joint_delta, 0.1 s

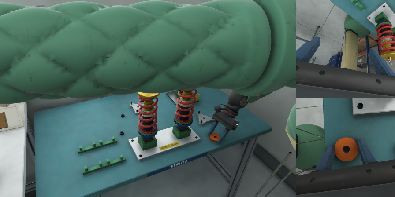R joints 61 34 -109 111 -116 40 -24, 493 46 17, -13 48 -87, 97 26 0, 50. L joints 105 86 -114 101 110 -102 46, 546 640 384, -44 -25 -86, 50 -87 0, 110. Torso joints 815. Camera -136 605 744, 79 -27 -55, -31 -95 2

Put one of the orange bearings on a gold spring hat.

R512507508521505515509490
